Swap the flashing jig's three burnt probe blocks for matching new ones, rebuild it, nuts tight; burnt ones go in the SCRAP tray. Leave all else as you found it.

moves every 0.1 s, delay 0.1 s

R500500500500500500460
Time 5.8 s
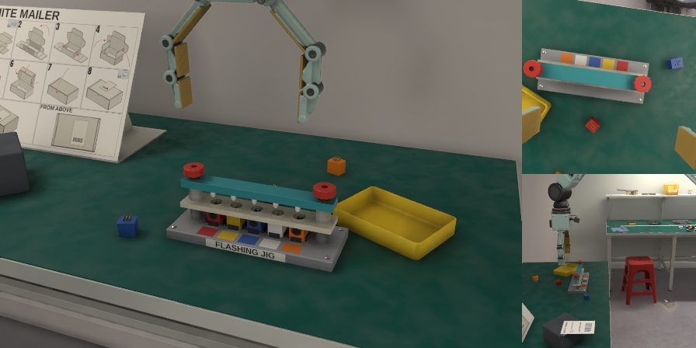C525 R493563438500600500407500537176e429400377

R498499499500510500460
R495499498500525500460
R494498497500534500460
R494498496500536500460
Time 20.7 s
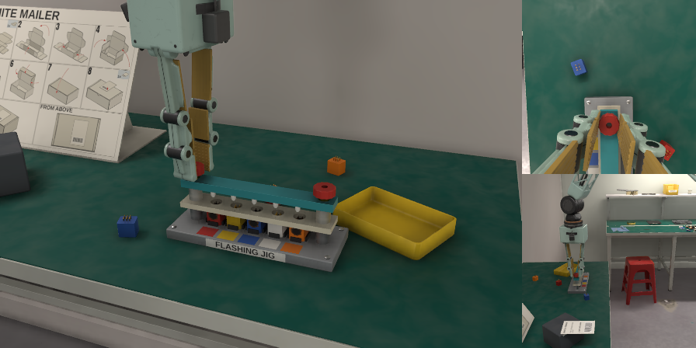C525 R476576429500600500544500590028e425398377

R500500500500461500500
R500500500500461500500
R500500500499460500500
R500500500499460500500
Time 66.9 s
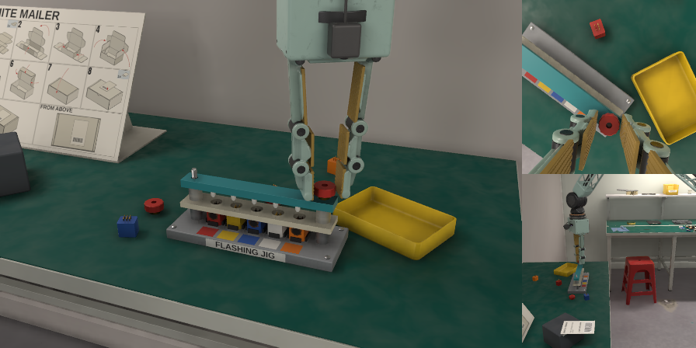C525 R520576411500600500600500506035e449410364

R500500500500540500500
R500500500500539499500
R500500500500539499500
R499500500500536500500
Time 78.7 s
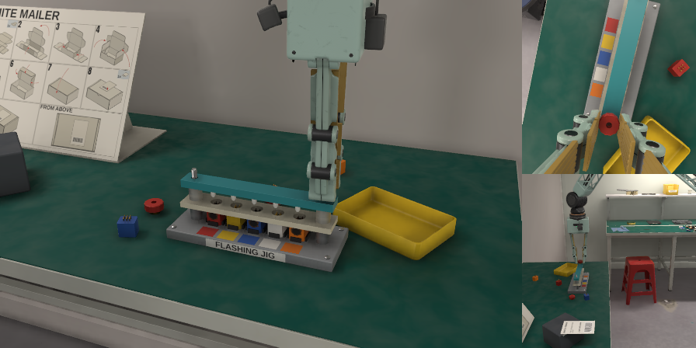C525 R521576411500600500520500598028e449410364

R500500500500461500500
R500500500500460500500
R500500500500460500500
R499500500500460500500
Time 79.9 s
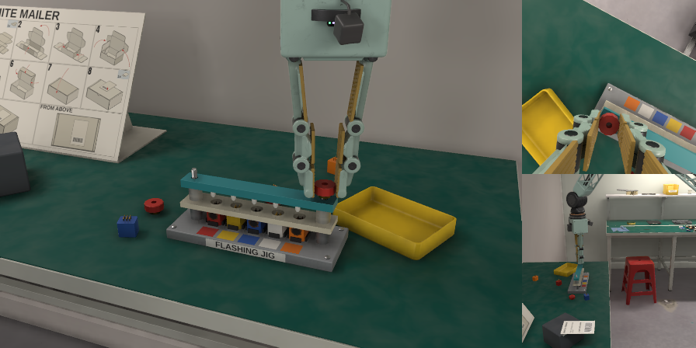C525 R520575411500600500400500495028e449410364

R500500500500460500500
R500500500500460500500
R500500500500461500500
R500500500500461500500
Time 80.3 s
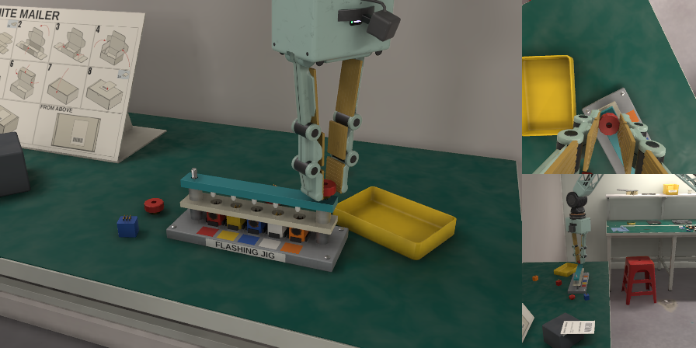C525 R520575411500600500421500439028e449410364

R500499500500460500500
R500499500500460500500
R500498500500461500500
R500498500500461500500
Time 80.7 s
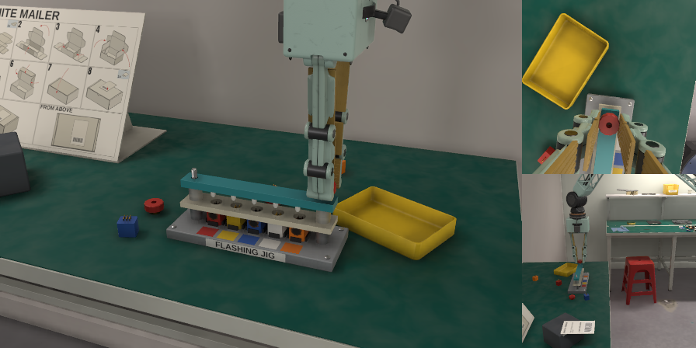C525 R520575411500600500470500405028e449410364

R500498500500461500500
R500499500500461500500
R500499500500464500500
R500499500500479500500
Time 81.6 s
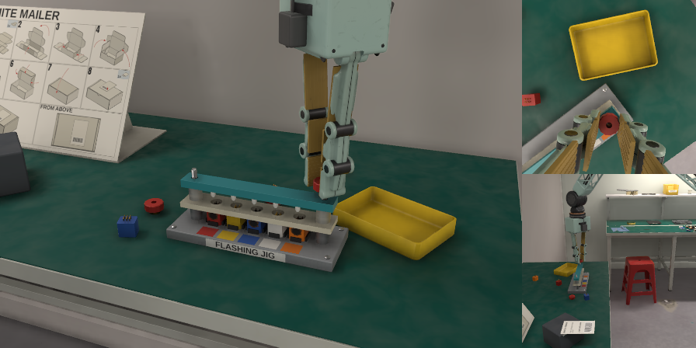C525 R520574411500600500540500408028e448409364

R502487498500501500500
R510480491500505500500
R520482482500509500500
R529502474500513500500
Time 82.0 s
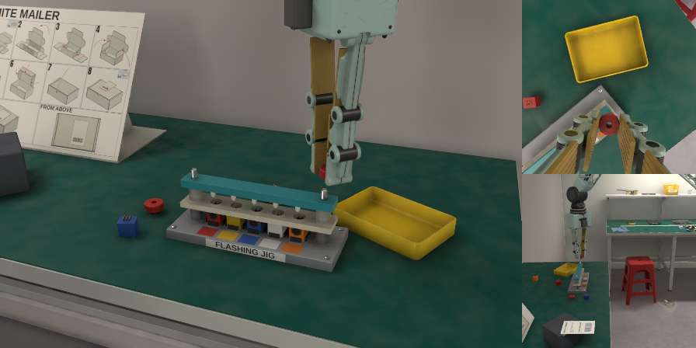C525 R523568408500600500535500406028e447406361

R533526471500515501500
R528546475500515500500
R518553483500514499500
R509549492500512498500
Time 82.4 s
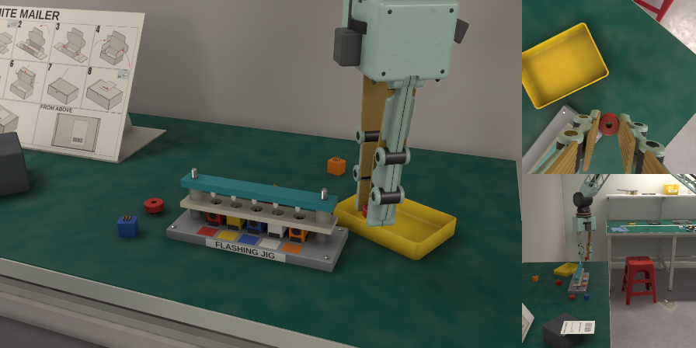C525 R535580397499600500514500401028e458415356

R504541497500510498500
R500527499
R500517500
R500507500500500499500
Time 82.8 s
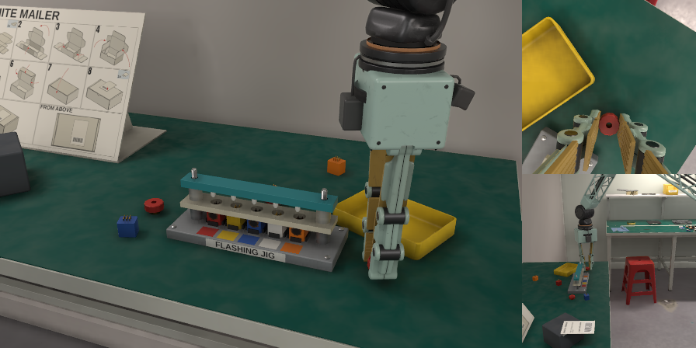C525 R537596396499600500502500400028e465426357

hold
hold
R500501500500500500517
hold
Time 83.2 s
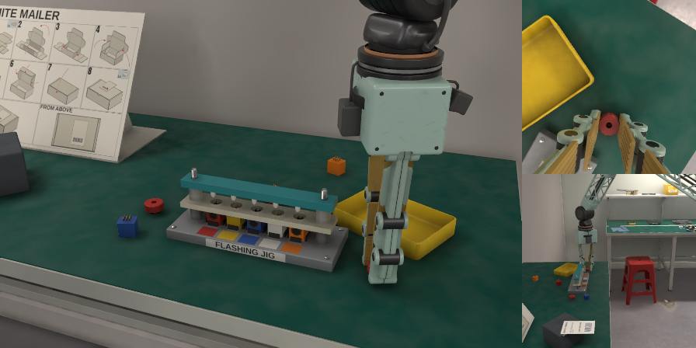C525 R537597396500600500502500400028e465426358

hold
hold
hold
hold
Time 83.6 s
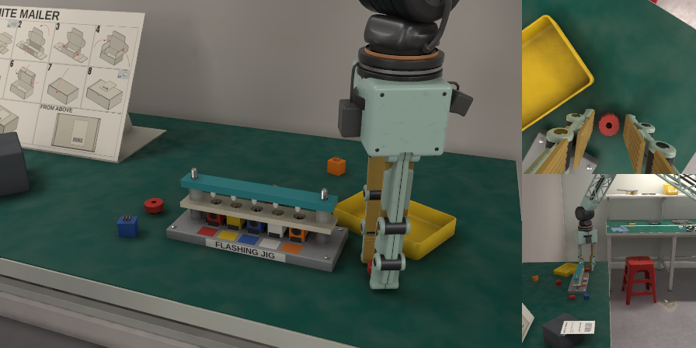C525 R537597396500600500502500400045e465427358

R500497500
R500489500
R500480500
R500473500
R500471500
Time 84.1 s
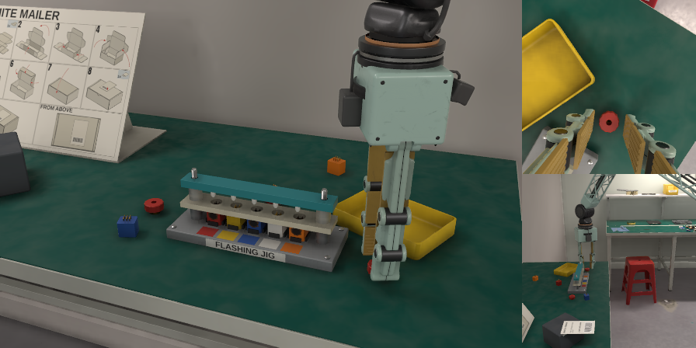C525 R537592396500600500502500400045e464424357

R499470500
R497469502500501500500
R487467508500505500500
R474467516499510501500
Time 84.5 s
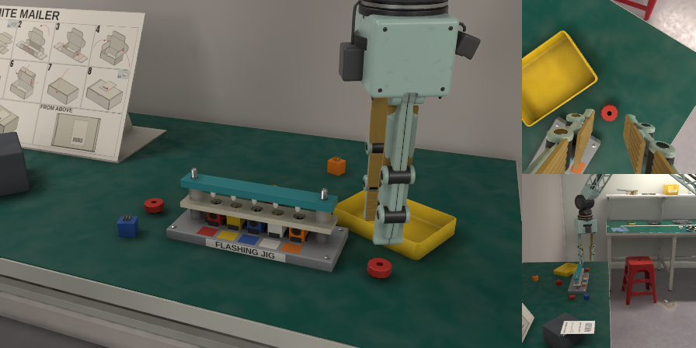C525 R537579396501600500501500400045e459415355

R459476525499513501500
R449488531499514501500
R444497534500514501500
R445504534500513501500
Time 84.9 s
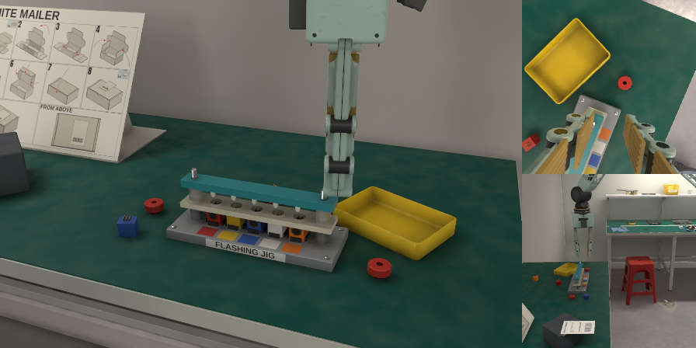C525 R520569406501600500483500401045e447404359

R451515530500512501500
R461523524500511502500
R479527512
R494526503
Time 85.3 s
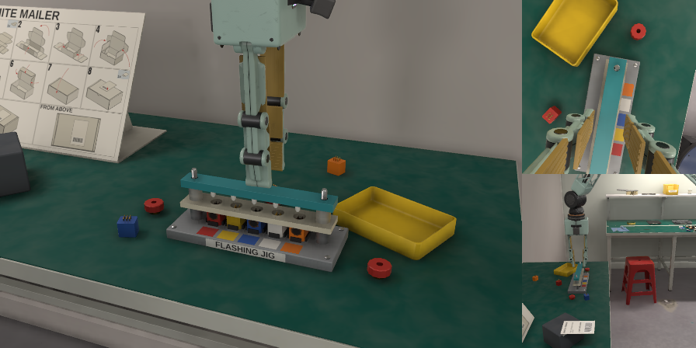C525 R500574419502600499465500406045e437402370

R501516500
R501505500501500501500
hold
hold
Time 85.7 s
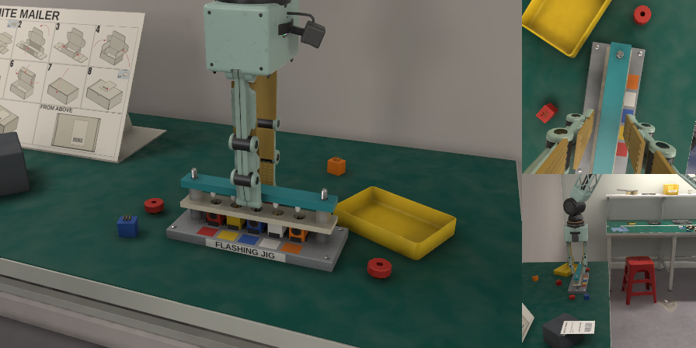C525 R498581420500600500464500407045e439406372

hold
R500500500500500500477
hold
hold
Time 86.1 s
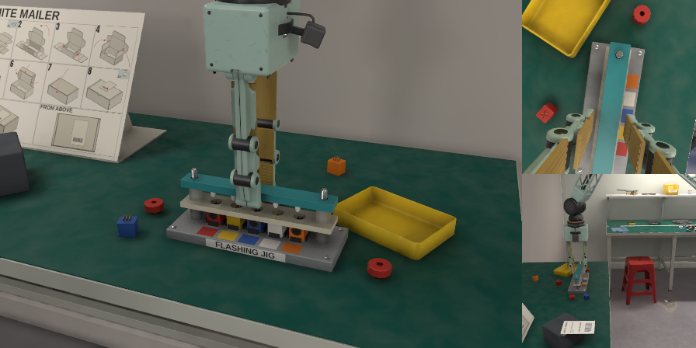C525 R498581420500600500464500407044e439406372

hold
hold
hold
hold
R500495500
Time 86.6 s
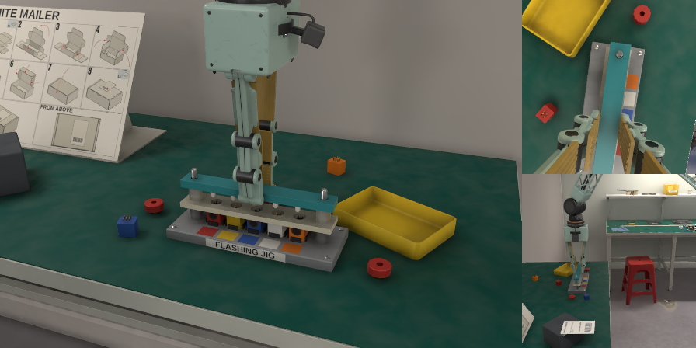C525 R498581420500600500464500407026e439406372

R500486500
R500478500
R500475500
R500475500
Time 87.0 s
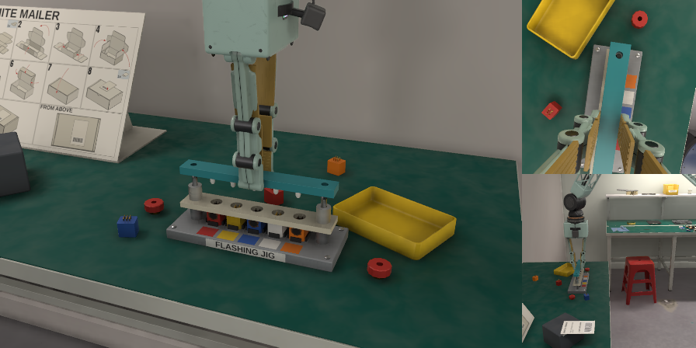C525 R498574420500600500464500407026e437403370

R500475500
R504480510
R510490525
R515504540
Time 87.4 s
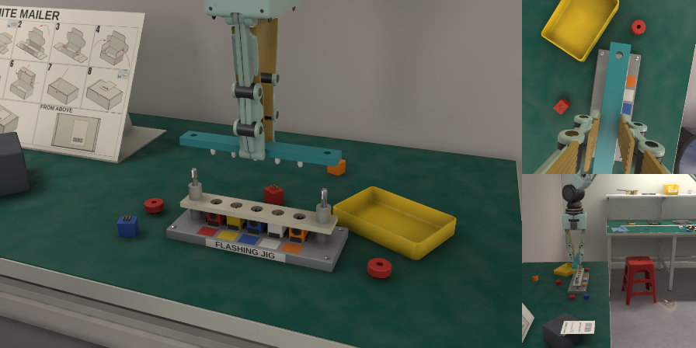C525 R499565422500600500464500407026e434398368

R518516549
R521525553
R520530552
R519534549
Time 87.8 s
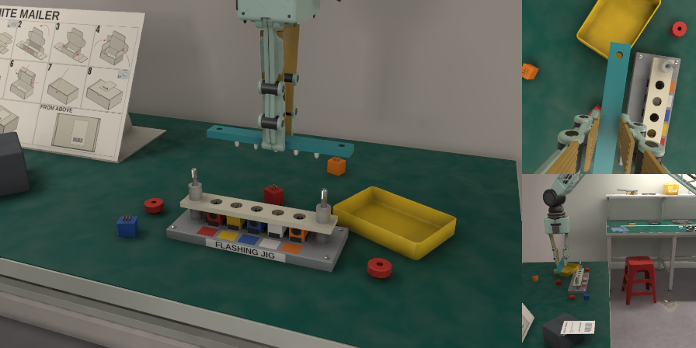C525 R507572443498600497464497407026e439413380

R518539545
R514541536
R509539524
R505531512
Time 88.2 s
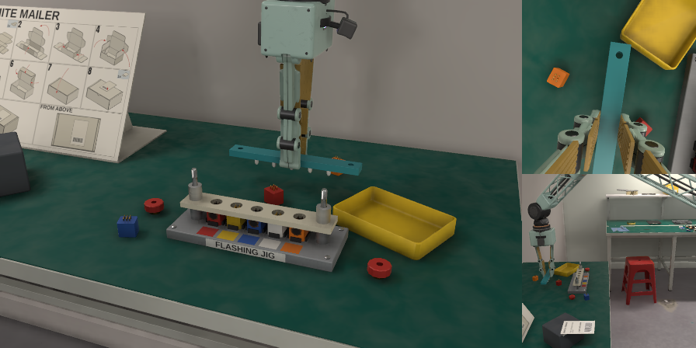C525 R514588461498600497464497407026e445435393

R502522504
R500511500
hold
hold
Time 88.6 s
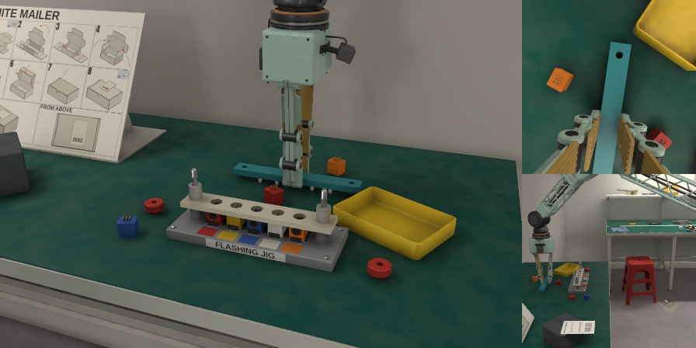C525 R515596463500600500464500407026e447442396

hold
R500501500500500500513
hold
hold
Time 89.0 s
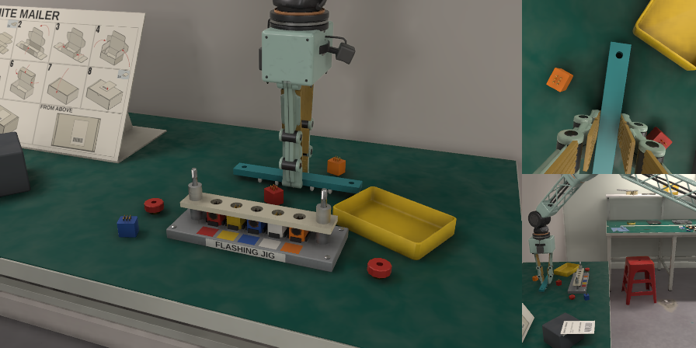C525 R515596463500600500464500407033e447442396

hold
R500498500
R500492500
R501485497
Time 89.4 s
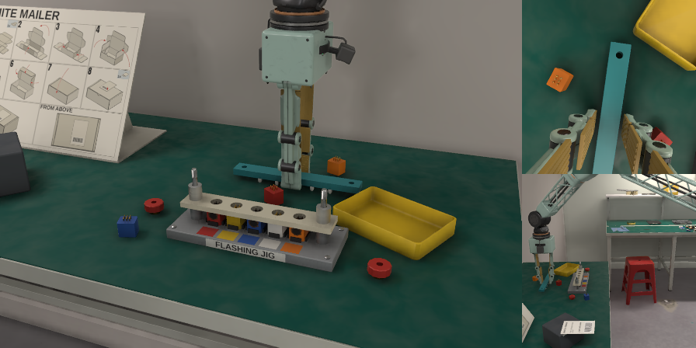C525 R515596463500600500464500407040e447442396

R502475486
R503468473
R505465459
R506468451
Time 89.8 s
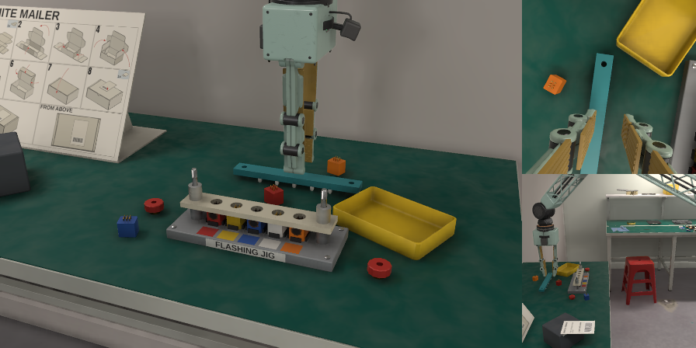C525 R516584454501600501464501407040e446432391

R506471447
R506473445
R507478444
R507484444
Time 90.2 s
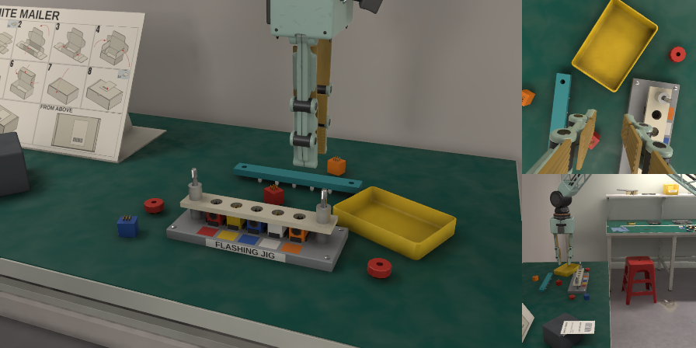C525 R518572431501600502464502407040e445415375

R506495450
R505509459
R503525477
R501535493
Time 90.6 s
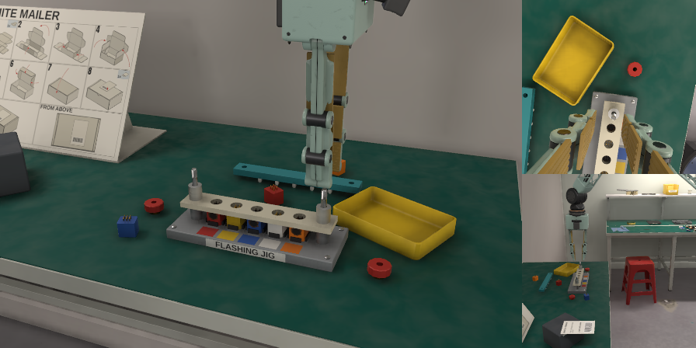C525 R521572412500600502464502407040e447407363

R500534500
R500524500
R500511500
R499504500
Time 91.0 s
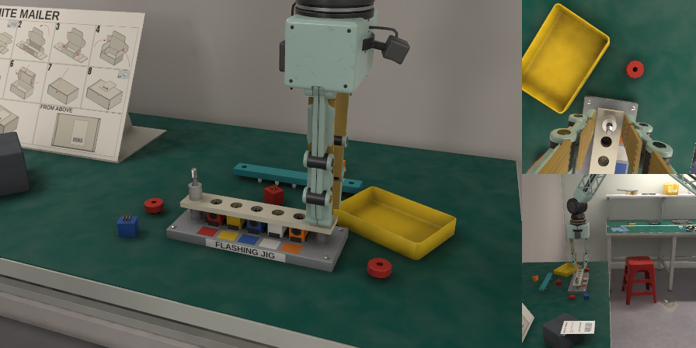C525 R521584411499600500464500407040e452415365

hold
R500500500
R500500500500500500477
R500500500
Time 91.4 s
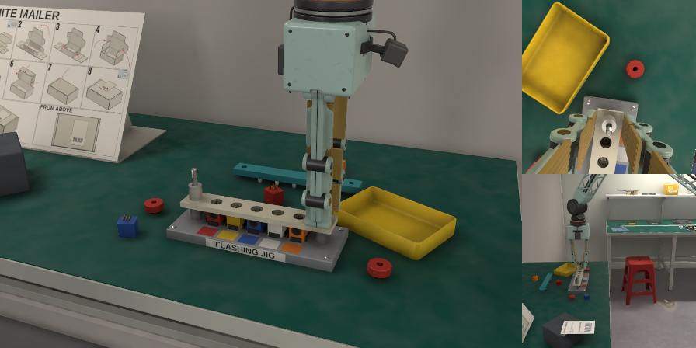C525 R520585411500600500464500407040e452415366

hold
hold
hold
hold
R500498500500500500497
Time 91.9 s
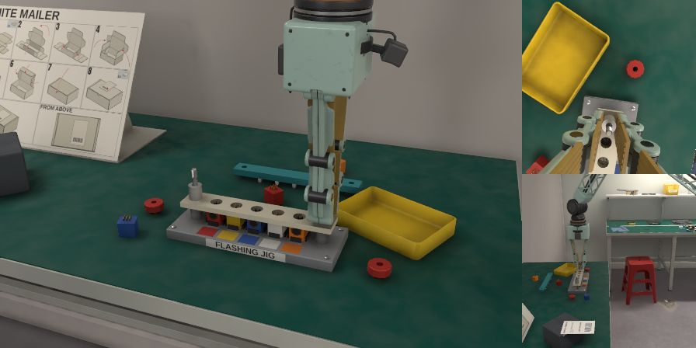C525 R520585411500600500464500407019e452415366

R500492500
R500485500
R500480500
R500478500
